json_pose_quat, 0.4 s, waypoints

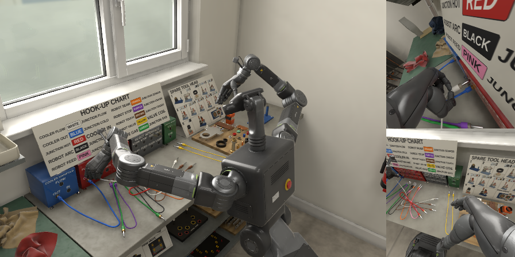R 396 -281 331, -27 55 -79, 94 -3 -34, 96, tips 15 -12 123, 21 106 124, 4 106 125, -13 107 122, -28 104 102. L 657 345 78, 17 0 -99, -2 -100 0, 0, tips 17 -38 106, 19 -54 109, 7 -45 63, -10 -42 56, -22 -41 51. Base. Camera -433 992 974, 56 -68 -47, -77 -64 2
{"right": {"position": [0.396, -0.281, 0.331], "rotation": [0.314, -0.712, -0.622, -0.084], "gripper": 0.096, "thumb": [0.015, -0.012, 0.123], "index": [0.021, 0.106, 0.124], "middle": [0.004, 0.106, 0.125], "ring": [-0.013, 0.107, 0.122], "little": [-0.028, 0.104, 0.102]}, "left": {"position": [0.657, 0.345, 0.078], "rotation": [0.000, -0.996, 0.012, -0.086], "gripper": 0.000, "thumb": [0.017, -0.038, 0.106], "index": [0.019, -0.054, 0.109], "middle": [0.007, -0.045, 0.063], "ring": [-0.010, -0.042, 0.056], "little": [-0.022, -0.041, 0.051]}, "base": [0.000, 0.000, 0.000]}

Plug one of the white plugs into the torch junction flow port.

{"left": {"position": [0.663, 0.345, 0.078], "rotation": [0.000, -0.996, 0.012, -0.087], "thumb": [0.021, -0.064, 0.087], "index": [0.025, -0.029, 0.087], "little": [-0.021, -0.041, 0.052]}, "base": [0.000, 0.000, -0.001]}
